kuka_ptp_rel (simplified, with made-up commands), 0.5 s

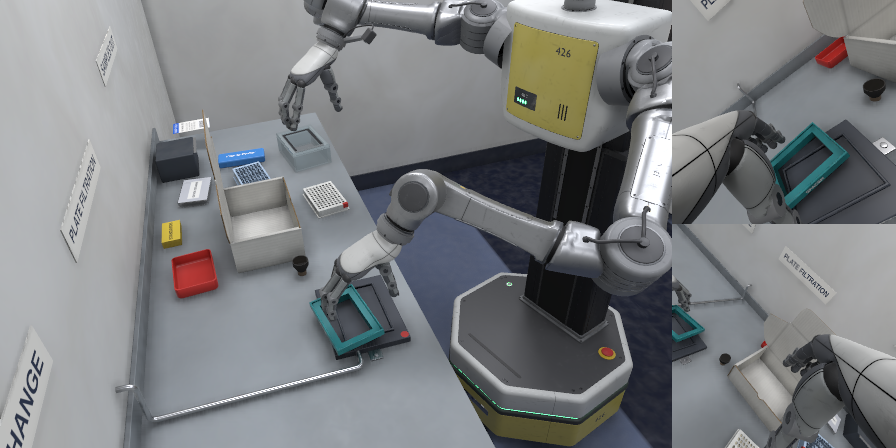R joints 76 71 -46 111 -108 88 -125, 589 -222 285, 0 0 -100, 100 0 0, 104, tips 9 -10 133, 25 112 135, 7 113 135, -11 113 131. L joints 53 39 -47 102 41 -78 45, 722 128 85, -1 0 -100, -96 27 1, 104, tips 9 9 133, 25 -111 135, 7 -112 135, -11 -113 131. Torso joints 678. Base. Camera 1092 748 769, -39 -72 -58, -85 53 -9

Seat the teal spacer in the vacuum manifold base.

L: PTP_REL {A1 1.50, A2 -4.63, A3 -1.46, A4 -5.94, A5 -4.09, A6 -0.77, A7 4.51}
L: SET_thumb({thumb_x 0.0, thumb_y -0.2, thumb_z -0.9})
